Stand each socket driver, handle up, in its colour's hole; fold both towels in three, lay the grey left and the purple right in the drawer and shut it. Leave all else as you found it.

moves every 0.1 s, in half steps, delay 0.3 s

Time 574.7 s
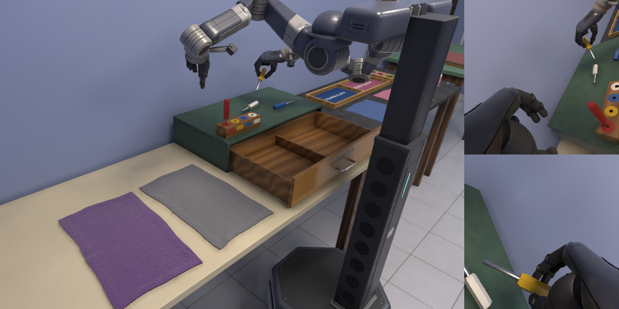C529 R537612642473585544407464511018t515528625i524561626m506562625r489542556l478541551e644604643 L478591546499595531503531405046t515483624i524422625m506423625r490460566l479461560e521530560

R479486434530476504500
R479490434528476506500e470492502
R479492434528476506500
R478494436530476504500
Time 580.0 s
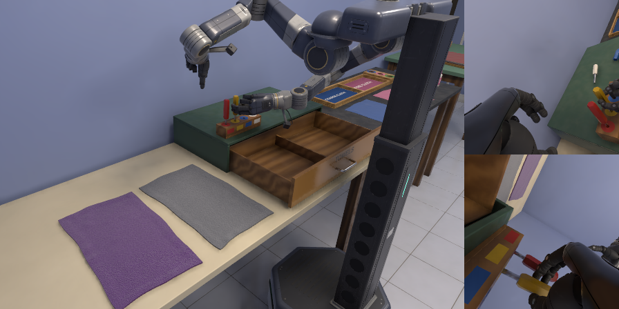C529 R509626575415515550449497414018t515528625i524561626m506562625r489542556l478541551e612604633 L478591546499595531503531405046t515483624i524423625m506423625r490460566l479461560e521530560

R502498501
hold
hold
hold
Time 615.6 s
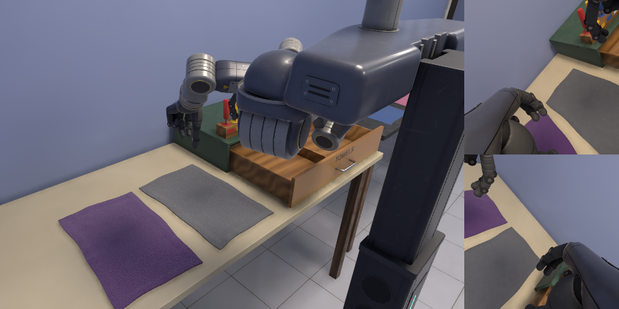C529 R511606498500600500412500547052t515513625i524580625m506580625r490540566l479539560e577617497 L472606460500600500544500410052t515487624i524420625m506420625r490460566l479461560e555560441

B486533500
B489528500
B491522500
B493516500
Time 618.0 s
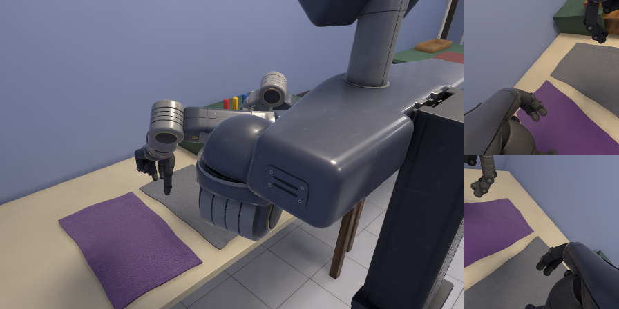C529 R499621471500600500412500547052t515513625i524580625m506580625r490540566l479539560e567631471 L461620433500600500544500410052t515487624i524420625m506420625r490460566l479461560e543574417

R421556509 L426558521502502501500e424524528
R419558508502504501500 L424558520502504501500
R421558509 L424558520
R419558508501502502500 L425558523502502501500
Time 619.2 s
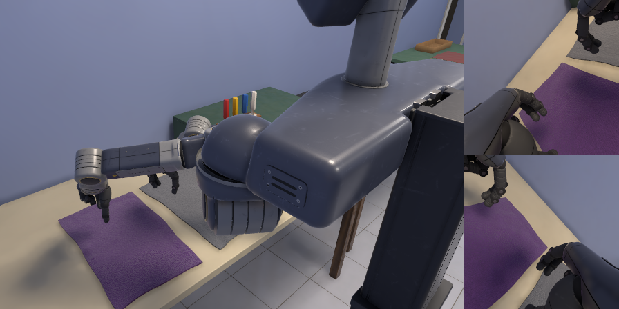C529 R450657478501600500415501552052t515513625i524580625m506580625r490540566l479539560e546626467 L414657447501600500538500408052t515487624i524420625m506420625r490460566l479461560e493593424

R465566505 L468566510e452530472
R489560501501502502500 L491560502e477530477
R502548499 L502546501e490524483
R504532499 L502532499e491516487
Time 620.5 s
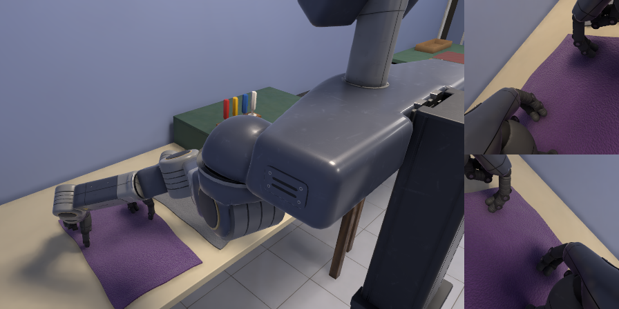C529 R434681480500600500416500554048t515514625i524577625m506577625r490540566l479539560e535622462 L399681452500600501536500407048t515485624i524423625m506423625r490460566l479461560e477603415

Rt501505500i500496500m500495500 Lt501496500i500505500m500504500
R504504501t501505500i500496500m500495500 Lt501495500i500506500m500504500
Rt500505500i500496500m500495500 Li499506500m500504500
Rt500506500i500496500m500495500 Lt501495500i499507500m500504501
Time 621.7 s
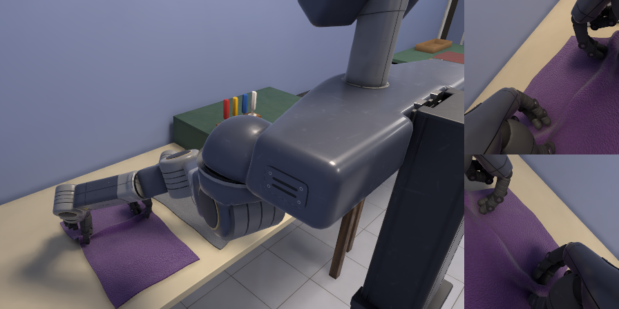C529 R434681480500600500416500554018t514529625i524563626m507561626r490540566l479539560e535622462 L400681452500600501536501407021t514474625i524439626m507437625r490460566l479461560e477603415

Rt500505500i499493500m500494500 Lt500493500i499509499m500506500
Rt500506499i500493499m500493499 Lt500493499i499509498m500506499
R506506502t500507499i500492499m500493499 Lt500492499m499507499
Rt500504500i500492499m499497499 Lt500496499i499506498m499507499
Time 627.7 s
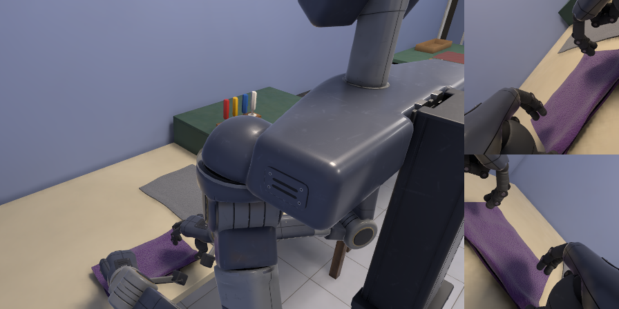C529 R476670431477593529420465548054t515512624i524581626m506581625r490540566l478539560e583647428 L441670401475593528532535412053t515488624i524420625m507419625r490460564l479461559e515633309

R510496605491496493500 L513496603491498493500
R510498613491498493500 L513498610492496492500
R510498613491498493500 L512498607492496492500
R509498610492498492500 L512498605491498493500
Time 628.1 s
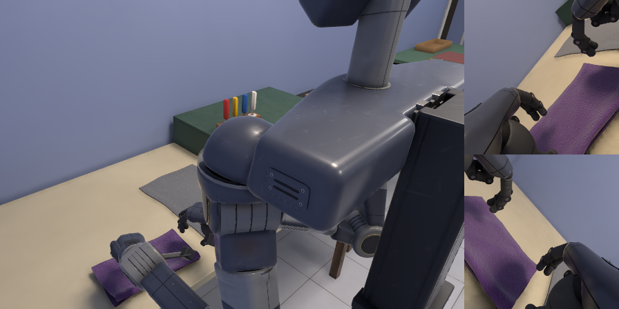C529 R479668446480595524418471549052t515513624i523580625m506580625r490540566l478539560e587647421 L444668418480595523534529411052t515487624i524420625m507419625r490460566l479461559e512642326

R509498610492498492500 L514498606491498493500
R511498611491496493500 L514498606491498493500
R511498609491496493500 L514498606491498493500
R511498609491498493500 L512498605491496493500
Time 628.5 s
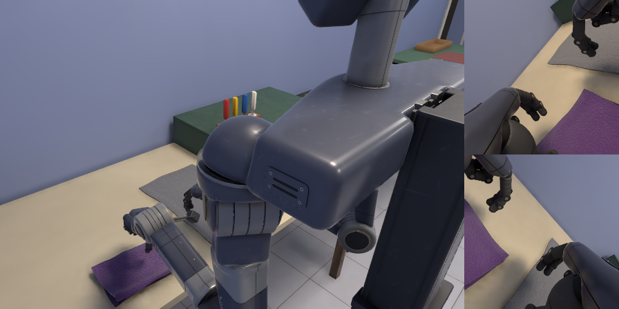C529 R481668471486598517416479549052t515513624i524580625m506580625r490540566l478539560e582647428 L447668442485598516538520410052t515487624i524420625m507419625r490460566l479461559e507647351

R511498611491498493500e480482588 L512498605493496494500
R509498610492498492500e482474593 L514498606493498494500
R509498608492498492500e481468590 L514498606493498494500
R509496608491498493500 L512500605493498494500
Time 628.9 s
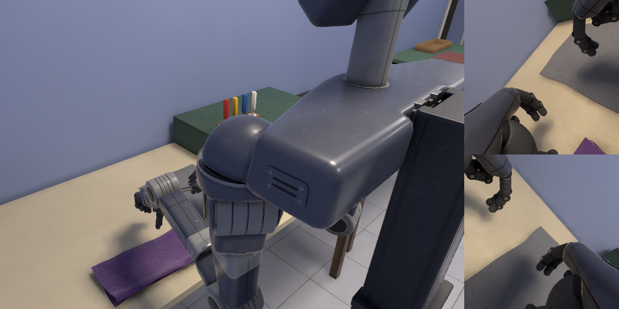C529 R483668496491599510413487548052t515513624i524580625m506580625r490540566l478539560e576645445 L449668465491599509541512410052t515487624i524420625m507419625r490460566l479461559e504644375

R509498608493498494500 L511502603492498492500
R508504604493498494500 L510508596494498492500
R508514591493498494500 L508518583495498495500
R505536555 L505540549499498498500
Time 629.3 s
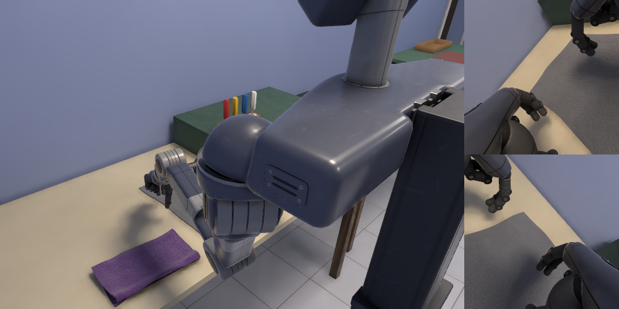C529 R485668520497600504412496547052t515513624i523580625m506580625r490540566l478539560e572637464 L452669489497600502543503410052t515487624i524420625m507419625r490460566l479461559e501633397

R501556519 L502558515
R501554498500500500500 L501556496
R502538494 L498538493
R501520496 L499520496
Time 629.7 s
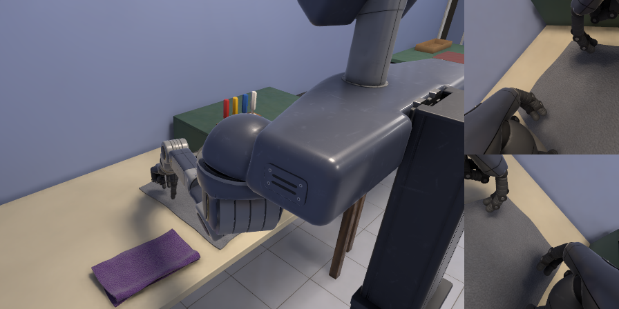C529 R486676534500600500411500546052t515513624i524580625m506580625r490540566l478539560e568631472 L454677502499600499544499410052t515487624i524420625m507419625r490460566l479461559e496624406

hold
hold
L499510496498500499500
R501504498 Lm500499501
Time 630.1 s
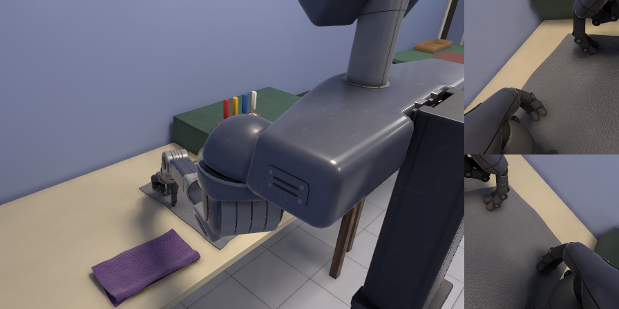C529 R486681534500600500411500546052t515513624i524580625m506580625r490540566l478539560e567631471 L453681501499600500544501410052t515487624i524420625m506420625r490460566l479461559e496624406

R501506498i500501500 L502510494
R501506498501500498500 Lt500498500i500499501
Rm500500501
Rt499500501
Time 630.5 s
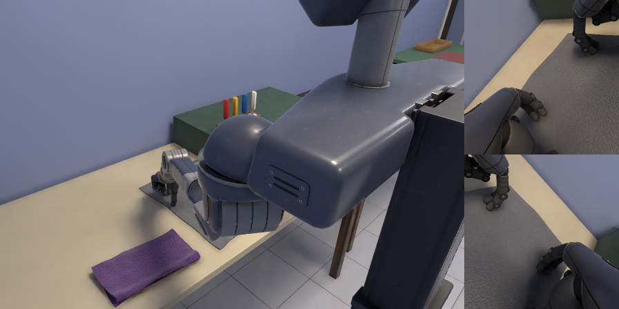C529 R486681534499600500411500546052t515513624i524580625m506580625r490540566l478539560e567631471 L453681502499600500544500410052t515488624i524420625m506420625r490460566l479461559e495623407

hold
Lm499498501
Rm500501500 Li500498500
Rt500504500i500497501m500496500 Lt500495500i500504499m500504500
Ri500496500m500495500 L500508494i500505500m500505500
R501504496t500504499i500495500m500495500 Lt500495500i500505500m500505500
Rt500505500i500494500m500495500 Lt500495500i500505500m500505500
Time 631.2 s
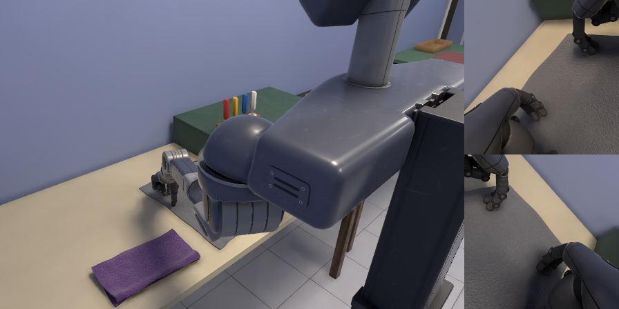C529 R486681534500600500411500546051t515513625i524579625m506579625r490540566l478539560e567631471 L453681502499600500544501410051t515487624i524421626m506421626r490460566l479461559e495623406

Rt500505500m500495500 Li500506500m500505500
R503504497t500505500i500495500m500495500 L502508492t501496500i500506500m500505500
Rt500506500i500494500m500494500 Lt501495500i500506500m500505500
Ri500494500m500494500 Li500507500m500506500
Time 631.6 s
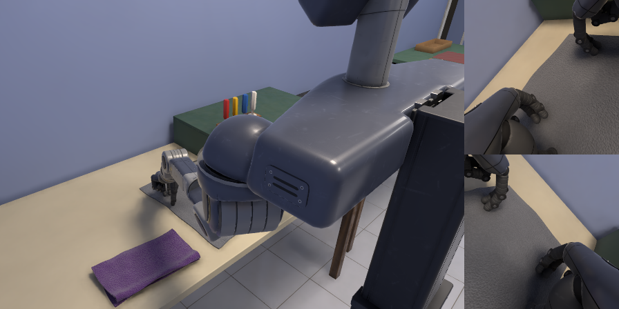C529 R486681534500600500411500546042t515517625i524574626m507574626r490540566l478539560e567631471 L453681502499600500544500410042t514483624i524426626m506426626r490460566l479461559e495624406

Rt500506500i500494500m500494500 Lt500495500i500507500m500506500
Rt500506499i500493499m499494499 Lt500495500i499507500m500506500
Rt500507499i500493499m499493499 Lt500495500i499508499m500506500
Rt500506500i499493500 Lt500494500i499509499m500506500
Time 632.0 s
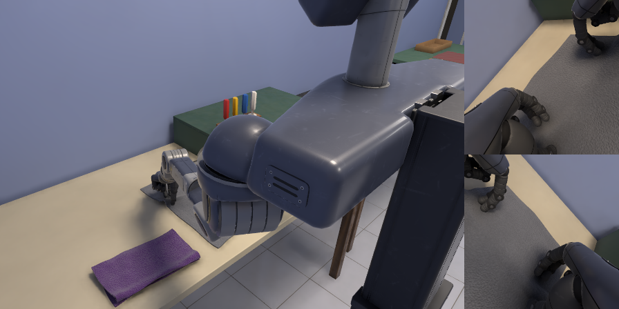C529 R486681534500600500411500546030t515523625i524568626m507567626r490540566l478539560e567631471 L453681502499600500544500410031t515479625i524433626m507433626r490460566l479461559e495624406

Rm500495500 L500508492t500494500i500508499m500506499
Rt500505500i499493500m500495500 Lt501494499i500507499m500507499
Rt500506500i499491499m500495500 Lt501494500i500507500m499506500
Rt500506500i500491499m500495500 Lt500494500i499507500m499505500
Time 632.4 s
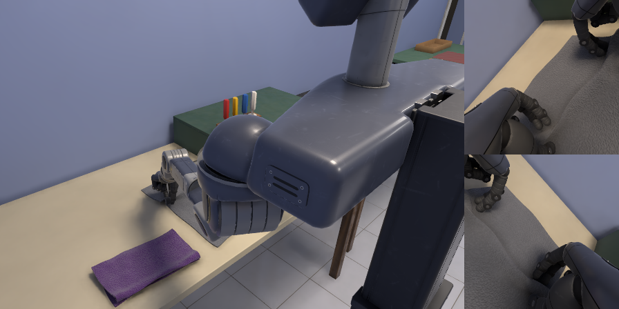C529 R486681534500600500411500546019t515528625i524563626m506561625r490540566l478539560e567631471 L453681502499600500544500410020t514474625i524440626m507438626r490460566l479461559e496624406

Rt500506500i499491499m500495500 Lt500495500i499508499m500506500
Rt500507500i499491499m500495500 Lt500494500i499509498m500506500
Rt500507499i499491498m500494499 Lt500493500m500507499
Rt500508499i499492498m500493499 Lt500492499m500508499
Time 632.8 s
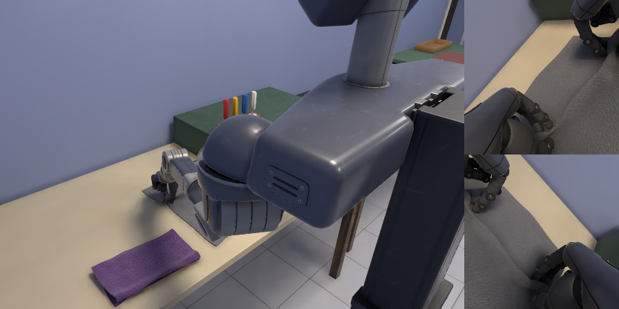C529 R486681534500600500411500546007t515534625i525556627m506556626r490540566l478539560e567631471 L453681502499600500544500410009t515469625i525446627m506444626r490460566l479461559e496624406

R504504499t500504499m500493499 Lt501488497i497507498m499507497
Rt501521493i496489496m499491495r500500499l501500499 Lt503471489i494515494m498514492r500500498l500500498
Rt504538483i493481492m498483490r500500497l501500497 Lt505457478i492522489m497521487r500500497
Rt506549472i491476488m497477485 L498508491t507454473i493525486m497523485r500500497l501500497
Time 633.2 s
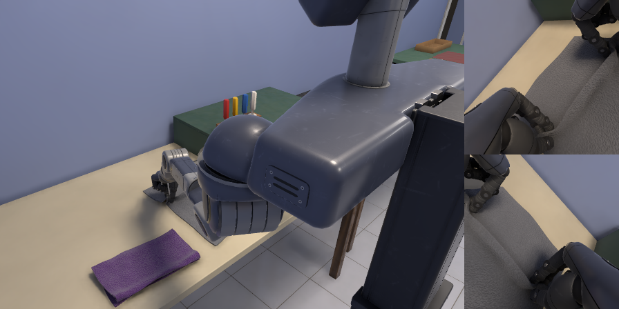C529 R486681534500600500411500546003t515535626i525552626m507553627r490540566l478539560e567631471 L453681502499600500544500410004t515467626i525449626m507448627r490460566l479461559e496623406

Ri491476488r500500497l501500497 Lr500500497
Rr500500497l501501497 Lt507455474i492524487r500500497l501499498
Rr500500497 Lr500500497l500500498
Rt506548472r500500497l500500498 Li491523487r500500497l500500498
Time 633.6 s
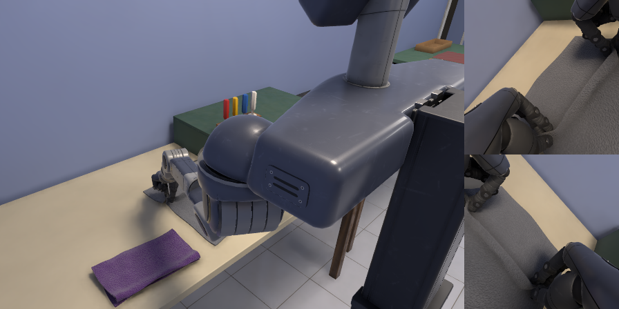C529 R486681534500600500411500546000t515537626i525550626m506552626r490540562l479539556e567631471 L454681502499600500544500410000t516465625i525451625m507450626r490460562l479461556e496624406

Rr500501497l500500498 Lt506455474i491523488l500500498
R503500497l500500498 L500504492r500499497l500499498
R509482490503500503500r500501498l500501498 L504486487501500502500l500499498
R517460482507500506500 L510462478507500506500
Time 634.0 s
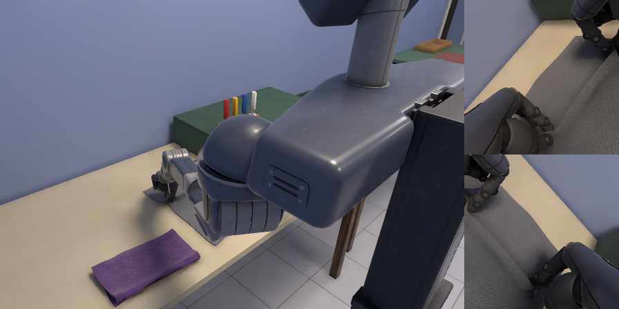C529 R486681534500600500411500546000t515537626i525550626m506552626r490540559l479540553e567631471 L454681502499600500544500410000t516465625i525450626m507449626r490460559l479460554e496624406

R525432472512500510500r499501498l500501499 L522434467512500510500r499499499l500499499
R534416460515500513500l500501499 L533420455513500512500l500499499
R551428446515500514500r500501499 L548432441513500512500r500498499
R564452433513500512500r500502499 L561454430513500512500
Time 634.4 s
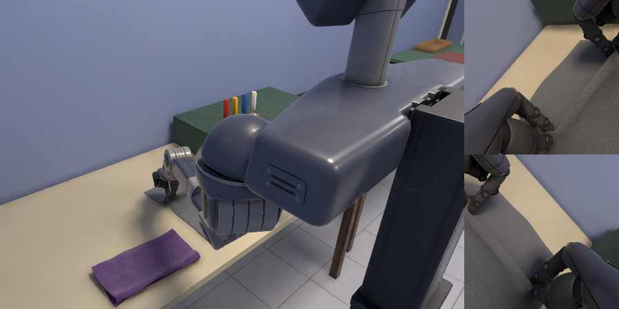C529 R488673531495600505411494546000t516537625i525550626m506553626r490541557l479541551e572635466 L456673499495600505544506411000t515465625i525451625m507450626r490459557l479459552e501630401

R573474425513500512500 L570476422513500514500
R575488423513500512500 L572492420511500511500
R572500427512500510500 L570502422509500511500
R567508431510500509500 L564510427508500508500
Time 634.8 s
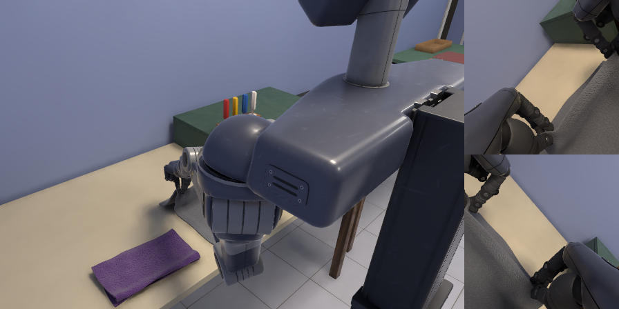C529 R501662517485598515413480545000t516537625i525550626m506553626r490543556l478541551e580645446 L469662486485598516543521412000t515464625i525451625m507449626r490457556l478458551e508641383

R558516441507500506500 L555520438507500506500
R548524453505500504500 L543526450505500505500
R542532460505500504500 L537532456503500505500
R542536462503500503500 L536538460503500505500
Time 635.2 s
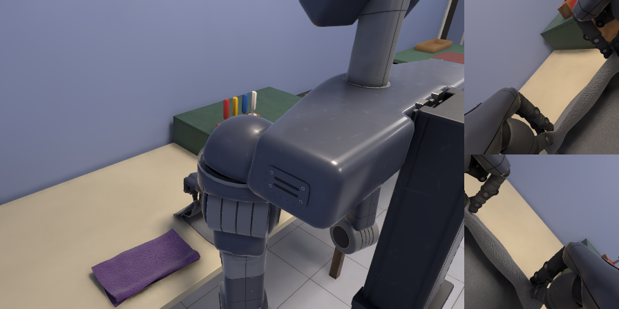C529 R515664503478595522415470543000t516538625i525550626m506553626r490543556l478541551e580646417 L483664471479595522542530414000t515464625i525451625m507449626r490457556l478458551e508646362

R539538463503500503500 L536540460503500503500
R539538465503500503500e477476442 L535538462503500503500
R534534468504500501500e480478453 L530534467
R527524476504500501500 L524528473501500502500
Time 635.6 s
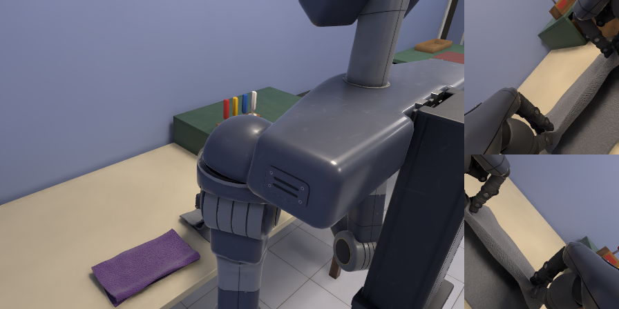C529 R523671494475594525416466542000t516538625i525551626m506553626r490543556l478541551e576642400 L491672463476594525541533415000t515464625i525451625m507449626r490457556l478458551e505647350

R516514486 L513516485
L504504493
hold
hold
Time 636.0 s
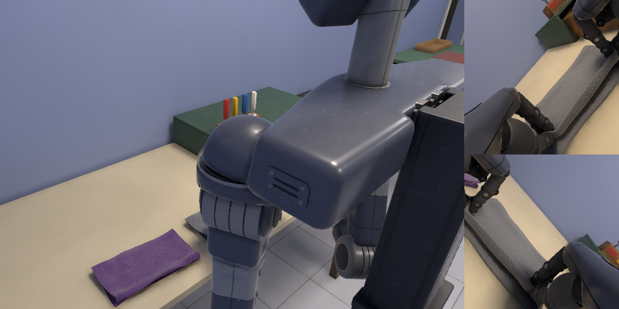C529 R528677489474593527416464541000t516538625i525551626m506553627r490543556l478541551e574638392 L496677457474593527540535416000t515464625i525451625m507449626r490457556l478458551e502647345

hold
Re489500501
Re479500500
Re477498500
Rt506545474i491477488m498478486 Lt505457477i492522489m497521486
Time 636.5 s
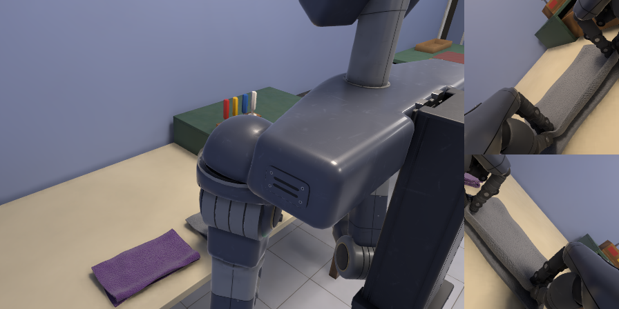C529 R528677489474593527416465541000t516538625i525551626m506553627r490543556l478541551e573638392 L496677457474593526540535416000t515464625i525451625m507449626r490457556l478458551e502647345

R504492501t503527487i496492496m499492493r500499502l500500502 L501494498t503475489i497505498m499507494r500501502l500501501
R504488499t500495498i500515501m500514498r500497505l501499503 L502490499t500505499i500485501m500484499r500501503l501501503
R504488499t499475500i501528500m500525499r500498506l500499505 L502488499t500523500i501474501m500475500r500501506l501502507
R502488499t500471500i499523499m500525500r500499505l500499504 L502488499t500526500i500474499m499476500r500501505l501502507
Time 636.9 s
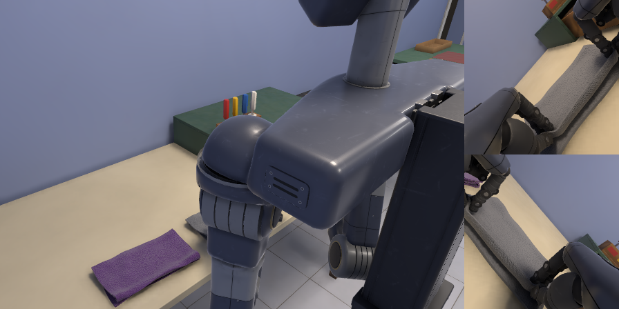C529 R528677489474593527416465541000t516538625i525552626m506554626r490543556l478541551e570638392 L496677457474593526540535416000t515464625i524450626m507449626r490458556l478459551e502647345

R502488499t500479500i498517498m500516500 L504488499i499481498m499483500
R504486495t500493499i498505499m500505500r500500502l500500502 L507486498t500506500i499492499m500493500r500500502l500500502
R510480488t499500500r500500502 L511480491m500498500r500500502
R515474483t500501500m500499500r500500502l500500502 L514474485500502500500t500499500
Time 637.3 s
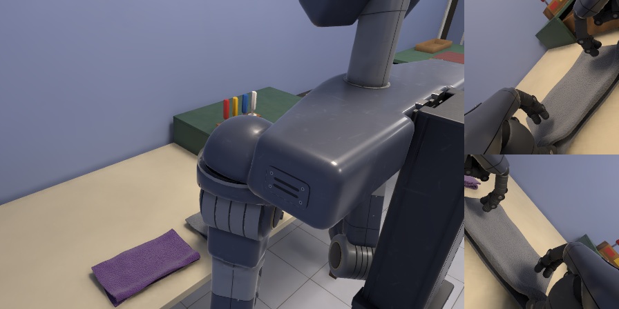C529 R529674489474593527416465541051t515513624i524579626m506580625r490541563l478540556e570638392 L496675457474593526540535415050t515487624i524422626m506422625r490459563l479461559e502647345

R515470483497502497500r500500502 L517468484499502498500i500501500r500500502
R507464490491500493500l501500501 L511464491491500493500
R489462503483500487500l501499501 L495462509483498485500r500501501
R476460518477500479500 L481462524477498479500
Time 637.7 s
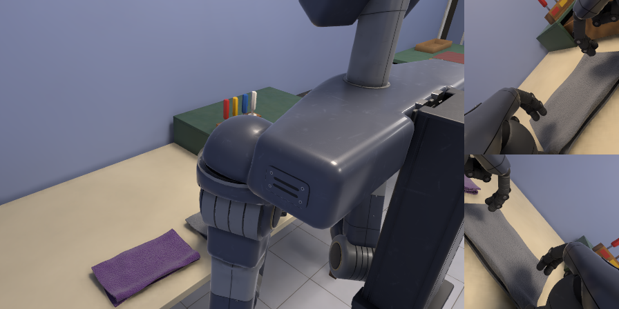C529 R531669487475593526416466542052t515513624i523580625m506581625r490541565l478540558e569637389 L499669455475593526540535415053t515487624i524419626m506419626r490459565l479461559e501647344

R472462527475502477500 L477462531475498477500
R474464528475502477500 L477464531477498477500
R478470521479502480500 L480468526481498480500e528486585
R482476512485502486500 L485476517485500486500
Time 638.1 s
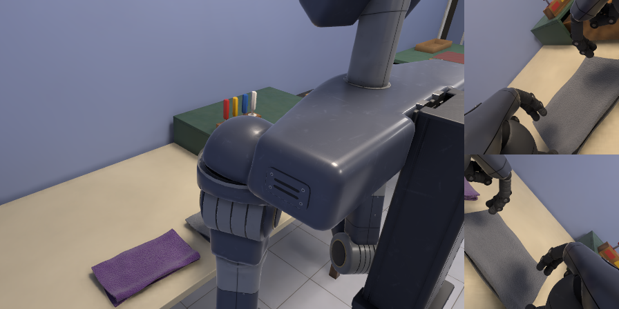C529 R528661489489599512412484546052t515513624i523580625m506581625r490541566l479539559e576644406 L497661458488599511545515412053t515487624i524420626m506419626r491460566l479461559e507647358

R491486504491502493500 L495486505492500492500
hold
hold
L501500498
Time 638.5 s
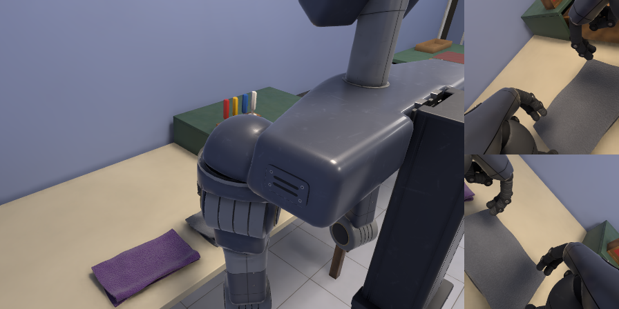C529 R524657492501600499412501548052t515513624i523580625m506581625r490541566l479539559e582647428 L494657462500600499546499411053t515487624i524420626m506419626r491460566l479461559e511644371

R496504501 L497504503
R484518512502500501500 L484518514
R471534523 L471536523
R460554530 L462556531502500501500
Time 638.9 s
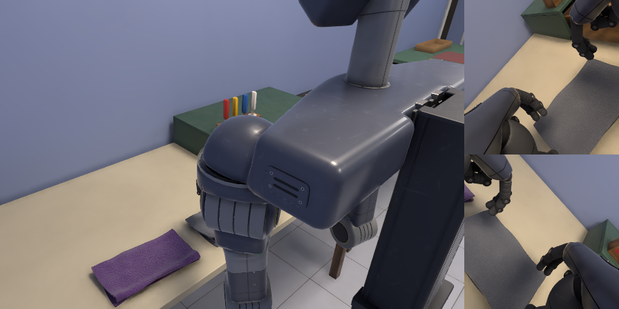C529 R524657492500600500412500548052t515513624i523580625m506581625r490541566l479539559e582647428 L494657462500600500546500411053t515487624i524420626m506419626r491460566l479461559e511644372

R461568529 L462568533
R477572516 L476572518
R493566504 L491566504
R501550498 L499550498
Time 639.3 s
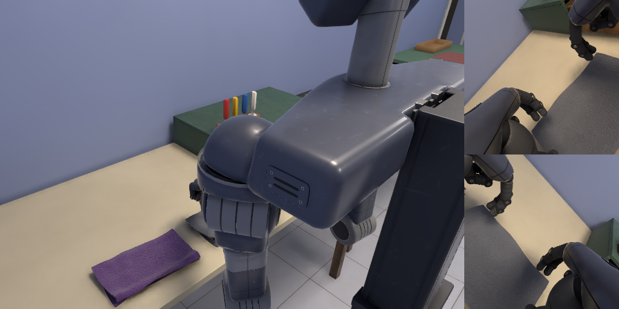C529 R516668499500600500412500548052t515513624i523580625m506581625r490541566l479539559e582647432 L486668469500600500546500411053t515487624i524420626m506419626r491460566l479461559e510644373

R501532496 L501532496
R501514498 L501516498
Lt500499500
R501504498i501500500
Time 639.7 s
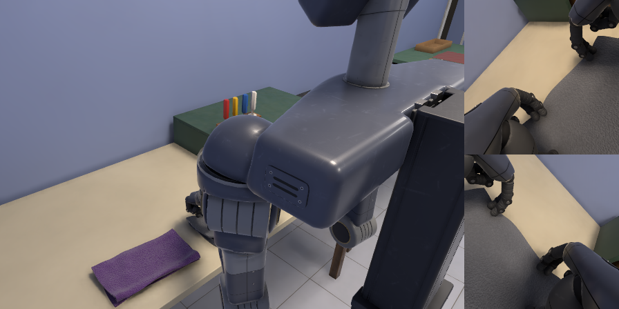C529 R515679499500600500412500548052t515513624i523580625m506580625r490541566l479539559e582647428 L485679470500600501546501411053t515487624i524420626m506420625r491460566l479461559e509645371

R501504498500500500500
Li500499500
Rt500506500i500494500m500495500 Lt500493500i500506500m500506500
R501504498t500512500i500488500m500489500 Lt500488500i500512500m500512500
Ri500488500m500489500 Lt500488500i500512500m500512500
Rt500511500i500487500m500489500 L499508496t501489500i500513500m500512500
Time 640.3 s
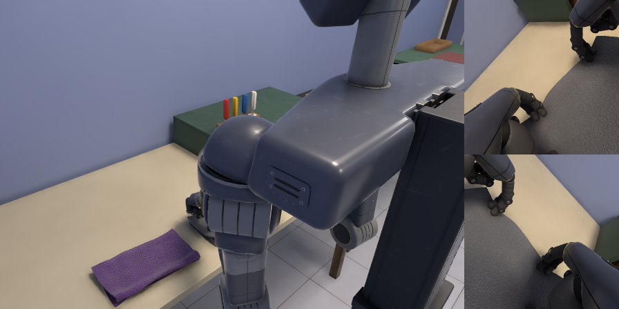C529 R515680500499600501412499548052t515513624i524580625m506580625r490541566l479539559e582647428 L485680470499600501546501411052t515488624i523421625m506420625r491460566l479461559e509645371

Rt500510500i500486500m500489500 L500508494t501489500i500514500m500512500
Rt500511500i499488499m500488500 Lt501489500i500508499m500511500
Rt501512500i499491499m500495500 L500510494t500488500i499508499m499506500
Rt501506500m500494500 Lt501496499m499503499
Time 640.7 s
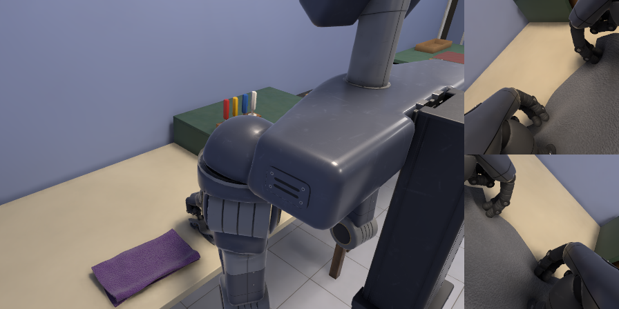C529 R515680499499600501412499548029t515523625i525567626m506567625r490541566l479539559e582647428 L485679471500600501546501411029t514477625i524433626m507434626r491460566l479461559e509645371

Rt501506498i499493498m499495498 Lt501490497i498510498m499507497r500500499l500500499
Rt501512496i498489497m499491497r500500498l500500498 Lt502484495i498513497m499510496r500500497l500500497
R504504501t502518494i497487496m499489495r500500497l501500497 Lt502483495i498513496m499511496l501500497
Rm499490496r500500497 Lr500500497
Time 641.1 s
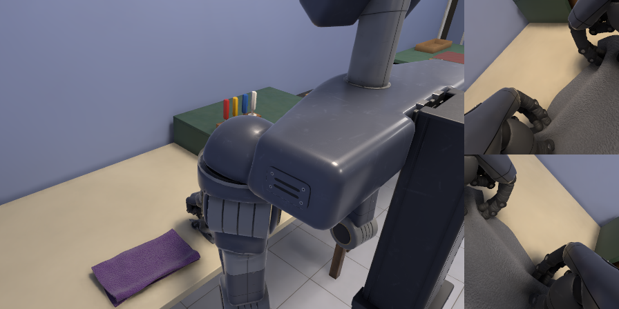C529 R515679499499600501412499548017t515529625i525560626m507561626r490541566l479539559e582647428 L485679471500600502546501411017t514471625i524440626m506439626r491460566l479461559e509645371

Rr500500497l501501497 Lr500500497l501499498
Rr500500497 Ll500500498
Rm500492497r500500497l500500498 Lr499500497l500500498
R506504502r500500497l500500498 Ll500500498
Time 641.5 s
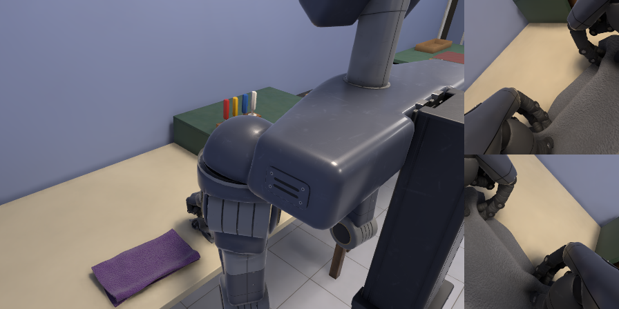C529 R515680499499600500412499548011t515532624i524558626m506558625r490541563l479539557e582647428 L485679471500600502546502411011t515469624i524444626m506442625r491460562l479461556e509645371

Rl500500498 Lr500499497l500499498
Rr500501497l500501498 Ll500499498
R506500500 L496506491
R509484498l500501499 L499488487r499499499l500499499
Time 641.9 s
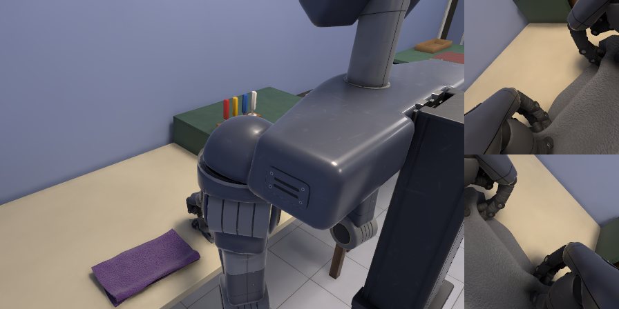C529 R515680499499600500412499548011t515532624i524558626m507558625r490540559l479540553e582647428 L485679471500600502546502411011t515469624i524444626m506442625r490460559l479460553e509645371

R512462495r499501499l500501499 L504468487l500499499
R512442495 L508448488m500507497r500499499
R514430496r500501499 L507432490r500498499
R515418498r500501499 L510420494
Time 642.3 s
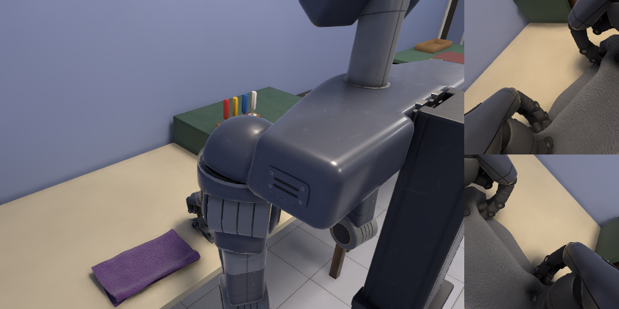C529 R515677499499600500412499548010t515532624i524558626m507558625r490541557l478541552e582647428 L486677470500600501546501411010t515468624i525444626m506443625r490459557l478459552e509645371

R514410502 L511410499
R514404508 L512404503t501486496
R516400511 L510402507
R514402510 L510406507
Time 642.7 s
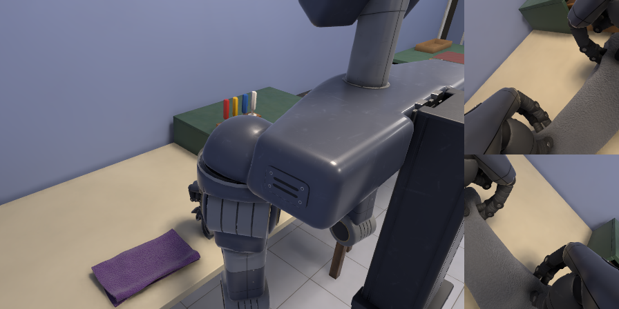C529 R518662498499600501412499548010t515532624i524557626m507557625r490542556l478542551e582647435 L488662469500600501546501411010t515468624i525444626m506444625r490457556l478458551e510643376

R512412508 L509414505
R512432503e505476566 L506432502
R508454500 L504454499
R506476500 L504478495
